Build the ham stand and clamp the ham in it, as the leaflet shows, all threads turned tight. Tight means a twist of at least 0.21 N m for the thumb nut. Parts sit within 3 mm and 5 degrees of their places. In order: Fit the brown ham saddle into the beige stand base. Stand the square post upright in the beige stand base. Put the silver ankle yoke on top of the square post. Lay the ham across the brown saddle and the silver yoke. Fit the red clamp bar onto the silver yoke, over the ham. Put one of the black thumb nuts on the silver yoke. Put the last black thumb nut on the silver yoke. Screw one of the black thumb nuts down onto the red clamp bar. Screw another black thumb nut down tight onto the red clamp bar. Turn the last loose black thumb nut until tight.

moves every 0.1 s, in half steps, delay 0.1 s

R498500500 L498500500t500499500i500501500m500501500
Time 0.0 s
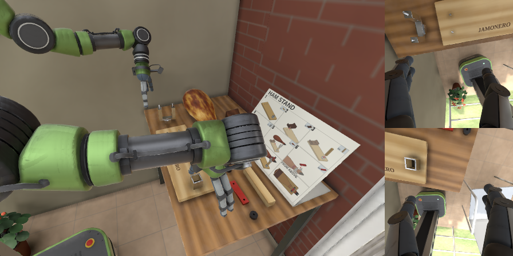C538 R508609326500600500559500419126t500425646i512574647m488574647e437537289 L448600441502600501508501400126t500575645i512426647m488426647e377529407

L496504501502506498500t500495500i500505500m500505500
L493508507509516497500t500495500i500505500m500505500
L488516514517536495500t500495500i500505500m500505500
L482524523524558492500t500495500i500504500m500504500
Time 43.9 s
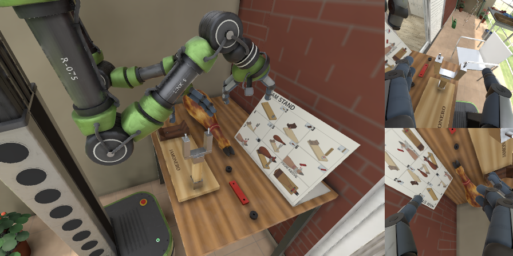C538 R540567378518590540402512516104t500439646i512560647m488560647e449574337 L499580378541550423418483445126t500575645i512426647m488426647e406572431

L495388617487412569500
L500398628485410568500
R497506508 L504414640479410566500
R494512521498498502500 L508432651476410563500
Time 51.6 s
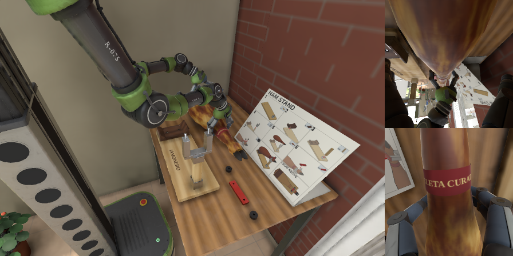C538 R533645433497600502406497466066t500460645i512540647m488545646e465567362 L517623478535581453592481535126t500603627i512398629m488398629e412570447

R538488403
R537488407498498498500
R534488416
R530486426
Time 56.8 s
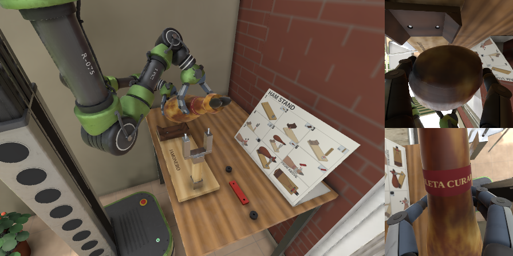C538 R501589395512589457406497467066t500460645i512540647m488545647e447574342 L478626455547549427588482544126t500574645i512433648m488419643e385574426

R450520482500498500500 L457514463
R465518490 L472510473
R478510498
L494492487
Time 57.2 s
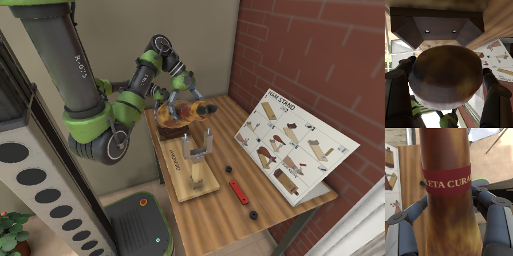C538 R493593391512589456406496467066t500460645i512540647m488545647e444574335 L471630451547548426588482544126t500574645i512433648m488419643e382573421

hold
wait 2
R493504505506500501500 L499482494502504500500
R493514503510500502500 L498484498506504501500
R494530501515500505500 L498486500512504504500
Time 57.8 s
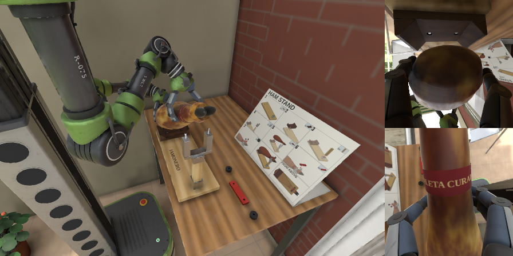C538 R493594391512589456406496467066t500460645i512540647m488545647e443574333 L470631451547548426588483544126t500574645i512433648m488419643e382573420

R494540497519500505500 L496492501513504504500
R495546495519500505500 L498496498513504504500
R497548495517498505500 L499502494513504504500
R499546496516498503500 L501504492512504504500
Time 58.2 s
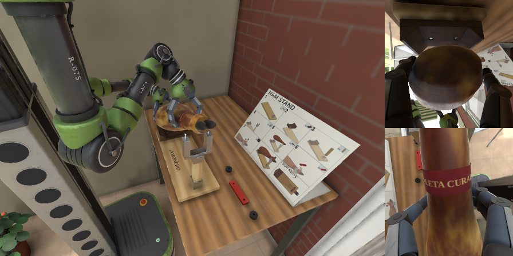C538 R493600390509592462406495467066t500460645i512540647m488545647e441573328 L469632452545555429589482542126t500574645i512433648m488419643e381573419

R499542496514498502500 L502504490510502504500
R498538498514498502500 L502502490508502501500
R498532500514498502500 L502502488508502501500
R498524502 L502498490
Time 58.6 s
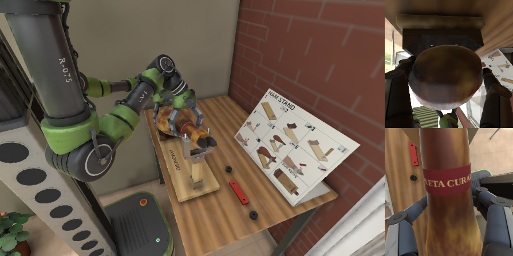C538 R493609388506595468406495467066t500460645i512540647m488545647e438573322 L469636452543561434589481541126t500574645i512433648m488419643e380572419

R495514503 L502496488504504501500
R495504507506500499500
hold
hold
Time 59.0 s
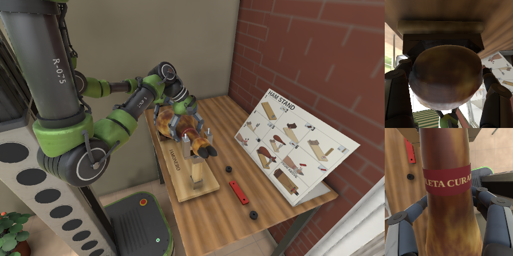C538 R493613387505596471406495467066t500460645i512540647m488545647e436572320 L469638452542564436590481540126t500574645i512433648m488419643e380572419

L502484490
hold
R496490510
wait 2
R496492512 L501486492
R496492512502498498500 L501488492
R496494513 L503490492496502499500
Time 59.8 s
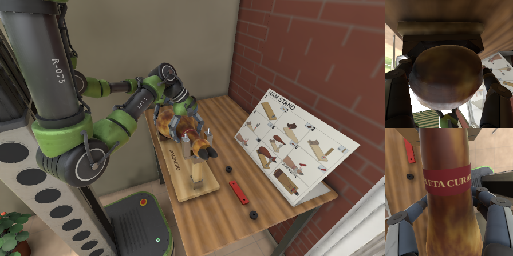C538 R494614387505596472406496467066t500460645i512540647m488545647e436572320 L469638452542564436590481540126t500574645i512433648m488419643e380572419

R496496510 L501492494
R497498508 L501496494498502498500
R497500506502500500500 L499498496
R497500504 L499502496500500498500
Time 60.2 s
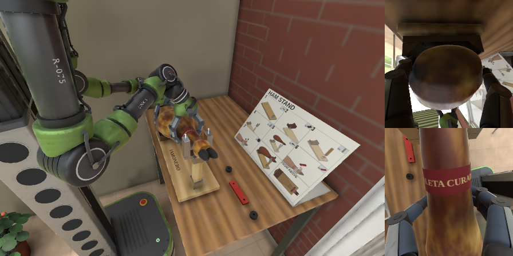C538 R494615387505596472406495467066t500460645i512540647m488545647e436572320 L469639453542564436590481540126t500574645i512433648m488419644e380572419

R498502502 L498504498
R496502499500500498500 L496506497502500498500
R496502499
Lt500461507m500535509
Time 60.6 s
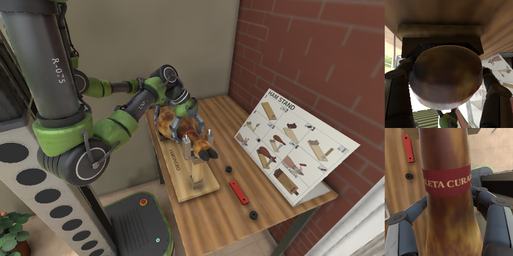C538 R494615387504596472406495467066t500460645i512540647m488545646e436572320 L469639453542564435590482540126t500574645i512434649m488420644e381573420

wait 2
R496498499500498500500t500517497i500486498m500485499 Lt500480506i500512503m500517507
Rt500501500i500500501m500500501 Lt500499500i500500501m500499500
Rt500499500i500501500m500501500 Lt500501500i500498500m500498499
Rt500498500i500503500m500503500 Lt500502499i500497499m500497498
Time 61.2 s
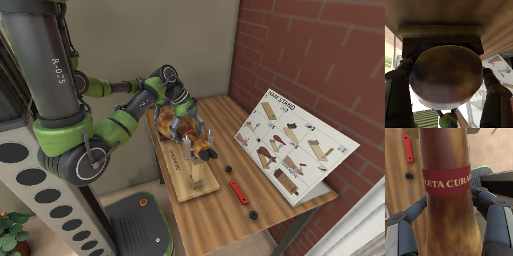C538 R494615387504596472406495467069t500457645i512541647m488546647e437572321 L469639453542564435590482540126t500576644i512434649m488419644e381573420

R498500500500500498500t500498500i500503500m500503500 Lt500503499i500494498m500496497
R498500500t500492500i500509500m500507500 Lt500507496i500485494m500494495
Rt500484500i500515500m500513500 L498502498t500516488i500472485m500488490
R498498500m500509500 L498500498t500515489i500464479m500490492
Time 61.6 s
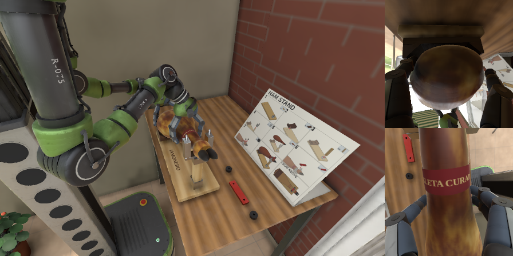C538 R494615387505596472406495467081t500451645i512547647m488551647e437572321 L469639453542564436589481540126t500582642i512434649m488414640e381573420

R498492500t500493500m500503499 L496494499t500510493i500462476m500494496
R497482504 L491484505t500503498i500459473m500499499
R494464509m500499500 L484462512i500458470
R492444515t500501500 L481442517502506502500i500459469
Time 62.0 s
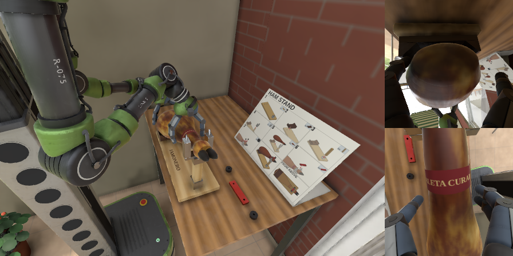C538 R494614388505596472406495467099t500441645i512557647m488557646e437572321 L470638454544564437589479541126t500594633i512422642m488407634e380573420

R487420518 L484410524506514499500i500487488
R482406513500498500500 L489388520513528496500t500496503i500509508m500504503
R466402497502496502500 L492366511522548489500t500488509i500521516m500512509
R446410473504494503500 L494350499531566485500i500517511
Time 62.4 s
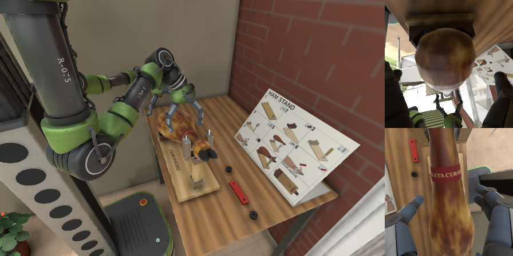C538 R492601390506596472406496466098t500442645i512557647m488557647e439573324 L467624457539566436592477532126t500592635i512397629m488409636e380572418

R419440440504494503500 L502338486539580482500t500487508m500513508
R400476417506492503500 L514338474544588481500t500486506i500506503m500514506
R394520404506492503500 L540356464544592479500t500487504i500511508m500514504
R396554402506492503500 L568386456544594479500t500490502i500512508m500510502
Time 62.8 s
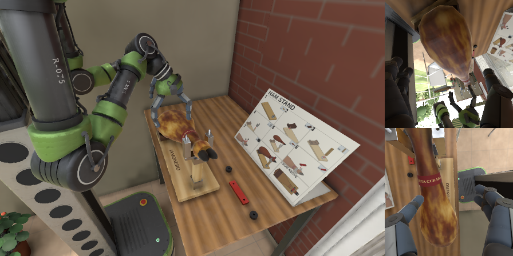C538 R479592382506597475407496463098t500442645i512557647m488557647e438572316 L468599455519577439593466486126t500575645i512412638m488425645e384573425

R404584407506492503500 L598440455544594479500t500487500i500514507m500512501
R413604415505492505500 L622492459544594479500t500489500i500515504m500512500
R423616423505492505500 L631544465544592479500t500489500i500513502m500512500
R436618435505492505500 L628582470544592479500t500489500i500512501m500511500
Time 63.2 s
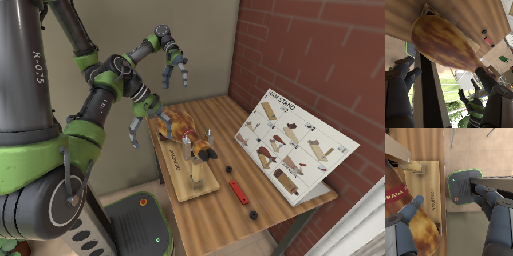C538 R464605368506597478409496458098t500442645i512557647m488557647e441562290 L482590449500589455568467435108t500560646i512430647m488441647e399573438

R451600450 L619608477544592479500t500489500i500511500m500512500
R467578464504496503500 L610624481544592477500t500489500i500511500m500512500
R479546480 L598628485542590478500t500489500i500511500m500512500
R489524490 L585624489540584478500t500489500i500511500m500512500
